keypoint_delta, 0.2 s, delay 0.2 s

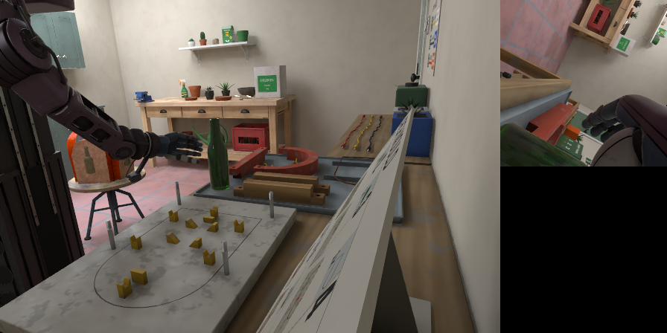R -156 220 837, 94 34 9, -9 0 100, 77, tips 13 -6 105, 18 85 105, 3 84 105, -11 84 102, -24 84 88. Base. Camera 321, -2 29 96, 100 6 0

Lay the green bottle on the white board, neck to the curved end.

R533512502499499512500499492t500503500i500498500m500497500r500498500l500498501
